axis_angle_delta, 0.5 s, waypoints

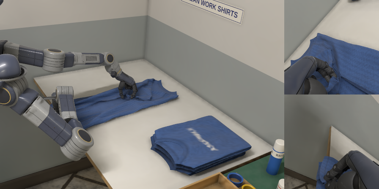R 339 68 821, 5 24 -97, 19 95 24, 0, tips 14 40 125, 24 49 125, 6 50 125, -10 43 56, -22 42 51. L 711 40 826, 0 0 -100, -93 36 0, 32, tips 15 -23 124, 24 -70 126, 6 -70 126, -10 -40 66, -21 -40 60. Base. Camera -120 -1306 1692, 50 73 -47, 84 -54 7

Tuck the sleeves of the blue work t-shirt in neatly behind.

right position: 0.0 0.0 0.0; gripper: 0.0; thumb: 0.7 4.0 -2.2; index: -0.6 -2.0 -1.0; middle: -0.1 -1.8 -1.1; ring: -0.1 0.0 0.1; little: 0.1 -0.1 0.0
left position: 0.2 0.1 2.7; rotation: 0.40 0.84 -0.37 4.5; gripper: 3.2; thumb: 0.0 0.0 0.0; index: 0.0 0.0 0.0; middle: 0.0 -0.1 0.0; ring: 0.0 0.0 -0.1; little: 0.0 0.0 0.0
